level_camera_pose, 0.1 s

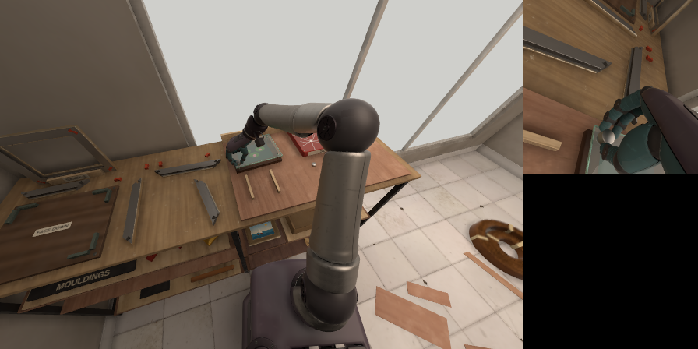R -99 541 519, 1 100 0, -99 1 -11, 10, tips 12 35 123, 25 60 124, 5 59 124, -10 43 56, -22 42 51. Base. Camera 609, 0 77 64, 100 0 0
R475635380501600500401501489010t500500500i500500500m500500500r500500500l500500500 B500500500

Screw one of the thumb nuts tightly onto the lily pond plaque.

R476635379500600499415501553000t504523490i497488495m501490495l501499501
